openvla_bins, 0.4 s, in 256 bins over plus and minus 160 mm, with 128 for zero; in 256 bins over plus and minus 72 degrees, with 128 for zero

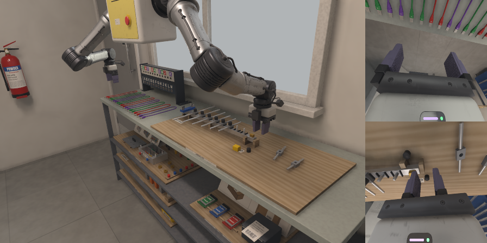R 326 32 1020, 6 92 39, 63 26 -73, 30. L -477 -285 1672, 6 92 38, 61 27 -75, 94. Base. Camera 1337, -6 -92 -38

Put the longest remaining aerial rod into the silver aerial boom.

166 152 91 127 115 123 81 128 128 128 128 128 128 255 128 128 128
